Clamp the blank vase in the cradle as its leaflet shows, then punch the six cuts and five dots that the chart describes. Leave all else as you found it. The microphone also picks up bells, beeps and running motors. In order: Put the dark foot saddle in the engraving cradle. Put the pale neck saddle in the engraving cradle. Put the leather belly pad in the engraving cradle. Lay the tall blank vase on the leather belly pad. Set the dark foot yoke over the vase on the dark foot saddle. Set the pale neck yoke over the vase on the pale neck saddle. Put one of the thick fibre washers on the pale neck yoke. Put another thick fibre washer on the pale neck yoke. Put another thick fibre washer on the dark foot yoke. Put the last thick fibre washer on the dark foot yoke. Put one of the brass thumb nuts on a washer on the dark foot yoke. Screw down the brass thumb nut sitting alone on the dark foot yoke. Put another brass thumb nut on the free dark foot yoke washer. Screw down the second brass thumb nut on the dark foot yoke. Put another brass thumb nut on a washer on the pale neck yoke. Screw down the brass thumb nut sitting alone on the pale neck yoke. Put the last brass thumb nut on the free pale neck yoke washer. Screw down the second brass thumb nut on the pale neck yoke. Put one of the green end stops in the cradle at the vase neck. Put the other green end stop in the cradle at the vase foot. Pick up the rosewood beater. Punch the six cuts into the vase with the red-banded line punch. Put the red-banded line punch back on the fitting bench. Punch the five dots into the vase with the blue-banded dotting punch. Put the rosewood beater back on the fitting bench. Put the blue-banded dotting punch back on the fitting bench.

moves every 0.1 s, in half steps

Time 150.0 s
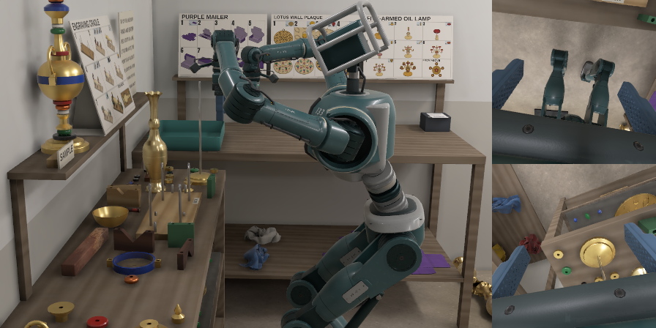C515 R505612825500600500486500401110e573554857 L485592725500600501515499599110e499572659

hold
R501510504503500503500
R503528513505500506500
R505550527509500511500
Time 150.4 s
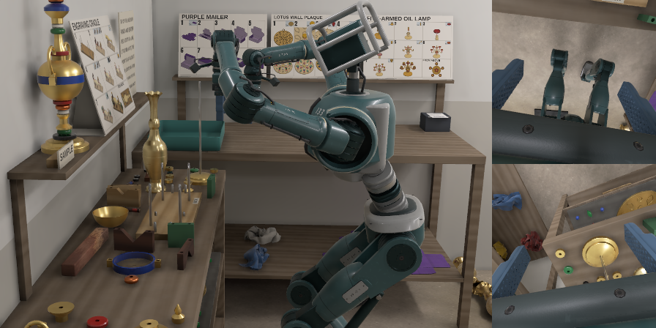C515 R506616827497600503486502401110e574555858 L485592725500600501515499599110e499572659

R507572539513500515500
R509584545516500518500
R511594549518500521500
R510598552520500523500
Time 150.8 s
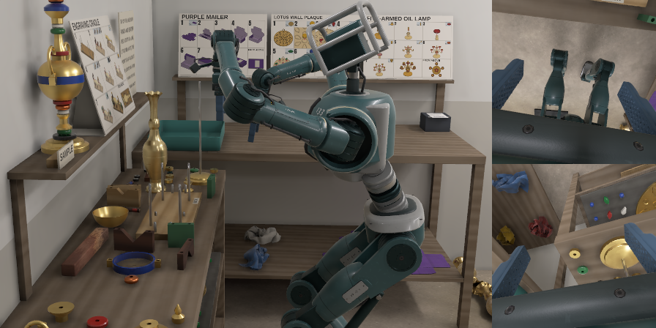C515 R507634837483598514485512402110e580564864 L485592725500600501515499599110e499572659

R512598551521500521500
R512596551520500520500
R510596552520500523500
R510596552520500523500
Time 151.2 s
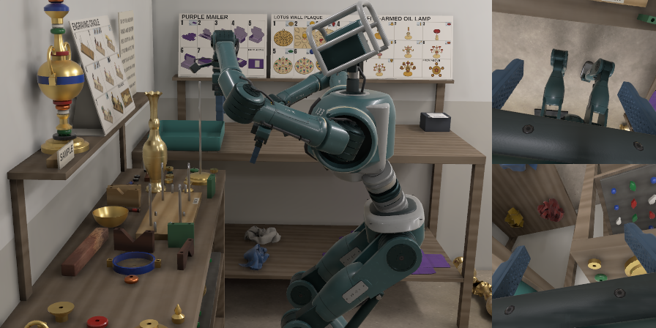C515 R509654847468591527482522404110e586579870 L485592725500600501515499599110e499572659

R510596552520500523500
R496578556520500520500
R473552563520500520500
R449508557516500515500
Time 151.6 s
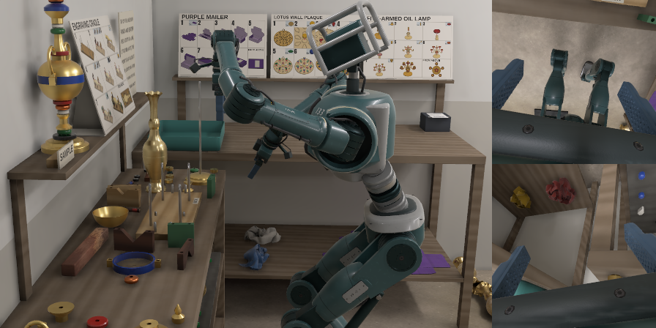C515 R506668859456581538478532408110e589589873 L485592725500600501515499599110e499572659

R431464546
R425434536e504638499
R424428531e477654488
R424428526e441626480
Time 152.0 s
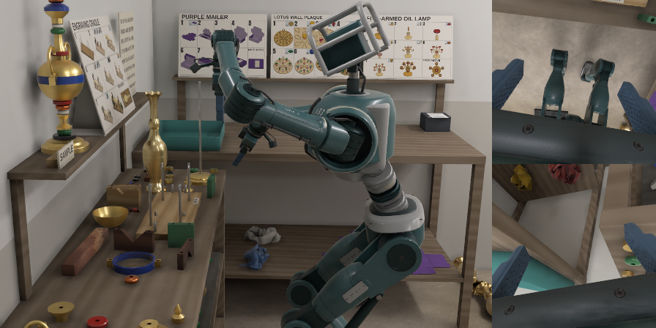C515 R491656866454580540478533408110e588614872 L485592725500600501515499599110e499572659

R420426524e416582480
R420424524e408542482
R424422526e408510485
R453422519e435490492
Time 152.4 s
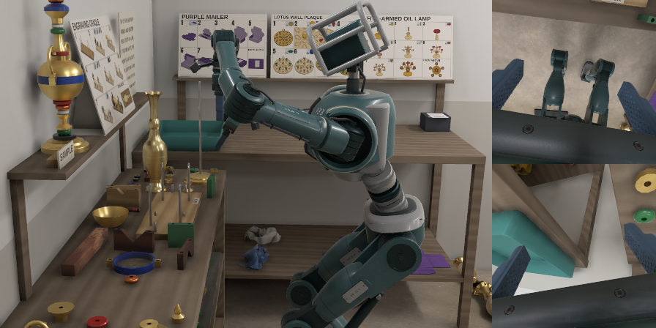C515 R475640871455580540478533408110e569625868 L484592725500600501515499599110e499571659

R512434505500502500500
R566452494497504500500
R598470485497506500500
R598486479495508497500
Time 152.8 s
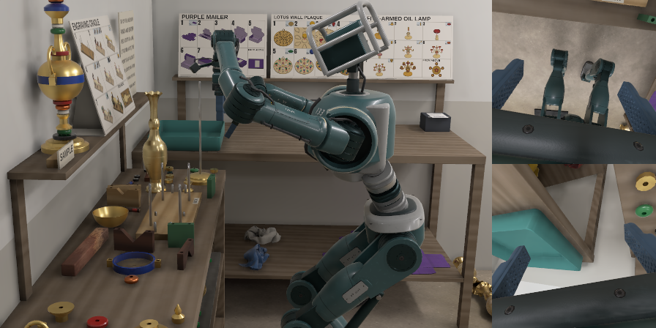C515 R489631869456580540475532409110e576617871 L485592725500600501515499599110e499572659

R585492479493510495500
R572494480490512495500
R564496479489514494500e567360492
R554494480484520490500e538402489
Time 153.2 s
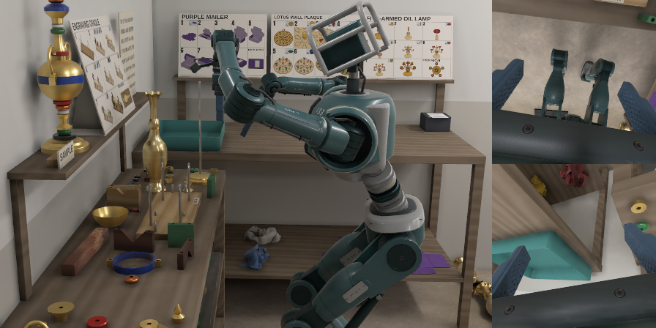C515 R504630865463585539468527409110e592593873 L485592725500600501515499599110e499571659

R545496482477526488500
R535498483474530488500e497496500
R528498484477530488500e493482498
R525498483477528488500e490474495
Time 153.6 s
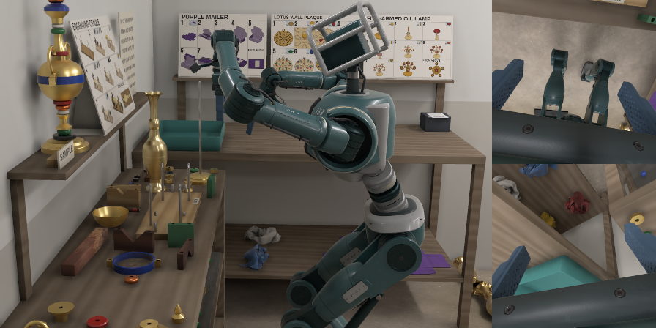C515 R511629862478593529451515414110e593587872 L485592725500600501515499599110e499572659

R524496485477528488500e490478495
R523496483477530488500e493486498
R523496483477530488500
R523496483477528488500
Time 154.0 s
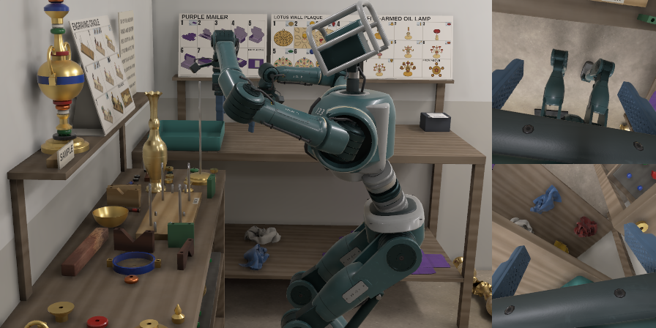C515 R515628858490598516435506425110e592584871 L485592725500600501515499599110e499571659

R527494482477528488500
R537490473480528489500e510504499
R550486463481524490500e530484492
R557482459488516495500e548464482
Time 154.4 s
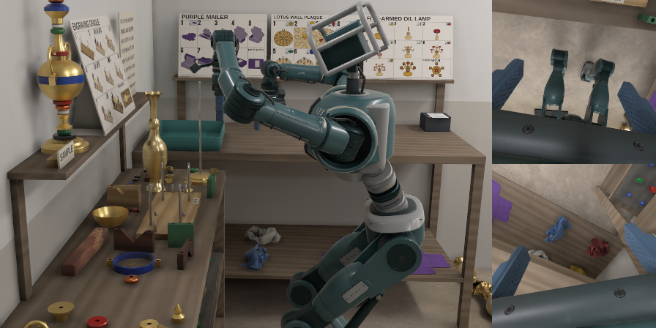C515 R524626852499600503422501437110e595583871 L484592725500600501515499599110e499572659

R558482463492510499500e557462477
R546488471494506500500
R528492481
R513496491
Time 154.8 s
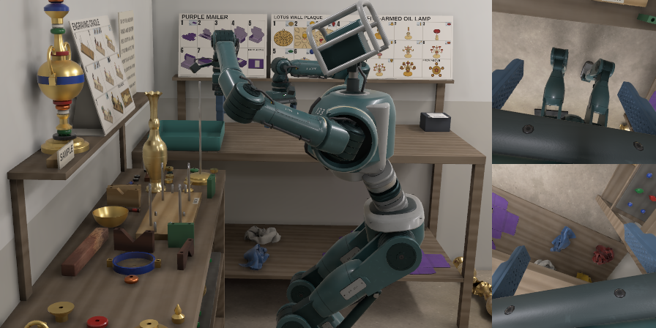C515 R532623846499600500420499440110e604577867 L485592725500600501515499599110e499571659

hold
hold
hold
B501501500
B509505500
